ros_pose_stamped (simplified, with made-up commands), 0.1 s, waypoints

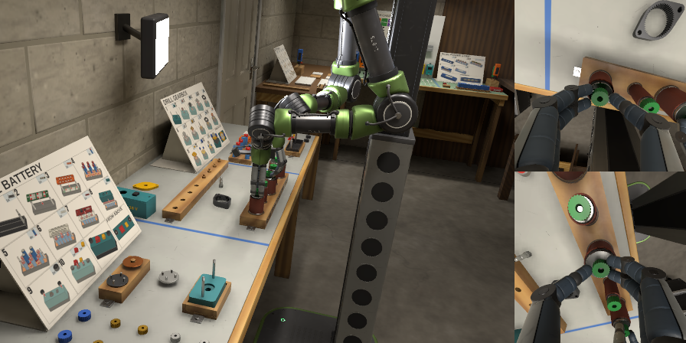R 243 11 107, -2 0 -100, -98 20 2, 20, tips 0 -20 144, 12 18 146, -12 17 146. L 240 171 106, -1 1 -100, 16 -99 -1, 24, tips 0 21 145, 12 -19 145, -12 -20 146. Base. Camera -20 1394 648, 20 -91 -36, -97 -24 8
right_pose: {position: {x: 0.2426, y: 0.0106, z: 0.1066}, orientation: {x: 0.634, y: -0.774, z: -0.004, w: 0.007}}
right_gripper: {position: 0.0204}
right_thumb: {thumb_x: 0.0000, thumb_y: -0.0199, thumb_z: 0.1440}
right_index: {index_x: 0.0115, index_y: 0.0176, index_z: 0.1460}
right_middle: {middle_x: -0.0115, middle_y: 0.0175, middle_z: 0.1462}
left_pose: {position: {x: 0.2397, y: 0.1706, z: 0.1064}, orientation: {x: -0.997, y: -0.082, z: 0.004, w: 0.004}}
left_gripper: {position: 0.0237}
left_thumb: {thumb_x: 0.0000, thumb_y: 0.0214, thumb_z: 0.1447}
left_index: {index_x: 0.0115, index_y: -0.0188, index_z: 0.1452}
left_middle: {middle_x: -0.0115, middle_y: -0.0198, middle_z: 0.1457}
base: {forward: 0.0000, left: 0.0000, turn_left: 0.000}

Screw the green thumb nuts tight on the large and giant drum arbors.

right_pose: {position: {x: 0.2423, y: 0.0111, z: 0.1079}, orientation: {x: 0.868, y: -0.496, z: 0.000, w: -0.001}}
right_gripper: {position: 0.0196}
right_thumb: {thumb_x: 0.0000, thumb_y: -0.0193, thumb_z: 0.1440}
right_index: {index_x: 0.0115, index_y: 0.0167, index_z: 0.1458}
right_middle: {middle_x: -0.0115, middle_y: 0.0168, middle_z: 0.1460}
left_pose: {position: {x: 0.2404, y: 0.1704, z: 0.1088}, orientation: {x: -0.902, y: -0.432, z: 0.001, w: 0.004}}
left_gripper: {position: 0.0270}
left_thumb: {thumb_x: 0.0000, thumb_y: 0.0224, thumb_z: 0.1456}
left_index: {index_x: 0.0115, index_y: -0.0218, index_z: 0.1462}
left_middle: {middle_x: -0.0115, middle_y: -0.0218, middle_z: 0.1467}
base: {forward: -0.0006, left: -0.0008, turn_left: 0.000}
